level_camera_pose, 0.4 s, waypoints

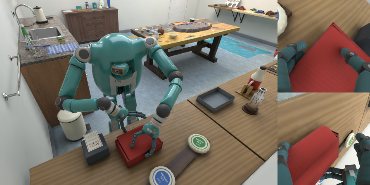R -6 717 604, 71 70 2, 68 -69 26, 126, tips 0 -81 142, 12 73 147, -12 73 147. L 23 725 443, -50 71 -50, -86 -33 39, 75, tips 0 45 146, 12 -44 146, -12 -49 147. Base. Camera 797, 1 62 79, 100 -2 0
R498679401571570502568431526126t500500500i500500500m500500500 L506681361450571450414467539075t500500500i500500500m500500500 B500500500

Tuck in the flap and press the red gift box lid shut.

R501669396572570501567431527121t500507503i500499500 L506680360444574462417454532062i500501501m500505500
